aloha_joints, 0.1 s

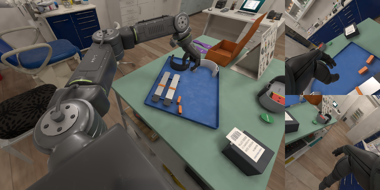R joints 43 112 -49 120 91 -43 17, 406 -450 193, 0 0 -100, 100 2 0, 81, tips 13 -11 103, 20 89 104, 5 90 105, -9 33 55, -18 32 50. L joints 94 52 -88 74 117 -69 -47, 593 259 207, 0 0 -100, -42 91 0, 22, tips 12 -22 104, 20 -57 106, 6 -57 105, -9 -34 55, -18 -32 50. Torso joints 718. Base. Head 48 49. Camera 106 60 545, 44 49 -76, 74 -67 0
[1.647, 0.904, -1.538, 1.290, 2.046, -1.205, -0.817, 0.27, 0.012, -0.022, 0.104, 0.020, -0.057, 0.106, 0.006, -0.057, 0.105, -0.009, -0.034, 0.055, -0.018, -0.032, 0.050, 0.753, 1.947, -0.856, 2.092, 1.591, -0.754, 0.303, 1.00, 0.013, -0.011, 0.103, 0.020, 0.089, 0.104, 0.005, 0.090, 0.105, -0.009, 0.033, 0.055, -0.018, 0.032, 0.050, 0.718, 0.000, 0.000, 0.000, 0.837, 0.856]

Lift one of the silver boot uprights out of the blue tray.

[1.649, 0.902, -1.539, 1.293, 2.044, -1.204, -0.812, 0.28, 0.012, -0.022, 0.104, 0.020, -0.057, 0.106, 0.006, -0.058, 0.105, -0.009, -0.034, 0.055, -0.018, -0.032, 0.049, 0.754, 1.947, -0.860, 2.087, 1.597, -0.751, 0.295, 1.00, 0.013, -0.010, 0.103, 0.020, 0.089, 0.104, 0.005, 0.090, 0.105, -0.009, 0.033, 0.055, -0.018, 0.032, 0.050, 0.718, 0.008, 0.037, -0.007, 0.835, 0.855]
